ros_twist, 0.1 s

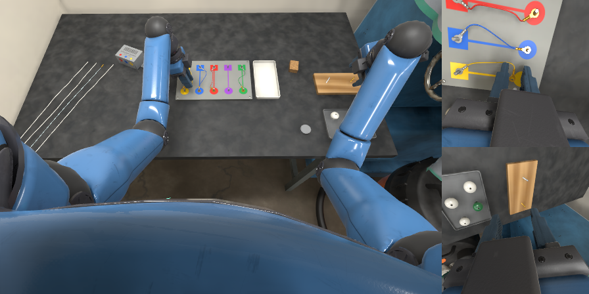R 628 -321 186, 45 -9 -89, 85 34 40, 50. L 620 231 47, 4 -26 -97, -99 -16 1, 23. Camera 89 10 702, 39 7 -92, 17 -98 0

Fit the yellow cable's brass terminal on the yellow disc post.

right_twist: {linear: {x: 0.000, y: 0.000, z: 0.000}, angular: {x: 0.00, y: 0.00, z: 0.00}}
right_gripper: {position: 0.050}
left_twist: {linear: {x: 0.001, y: -0.004, z: -0.050}, angular: {x: 0.00, y: 0.00, z: 0.00}}
left_gripper: {position: 0.014}
